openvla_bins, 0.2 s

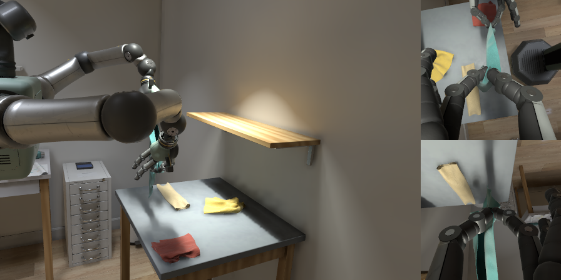R -182 102 1049, -31 65 69, -90 5 -44, 0, tips 0 -6 145, 23 77 145, 0 7 148, -23 78 145. L -229 -81 1162, 14 93 -33, -97 6 -25, 0, tips 0 3 143, 23 -78 145, 0 -7 149, -23 -87 141. Base. Camera 560, 7 -97 -22

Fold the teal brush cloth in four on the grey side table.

129 119 115 114 127 122 0 128 128 128 128 128 128 128 128 128 128 128 128 119 132 128 118 124 126 0 128 128 128 128 128 128 128 128 128 128 128 128 128 128 128
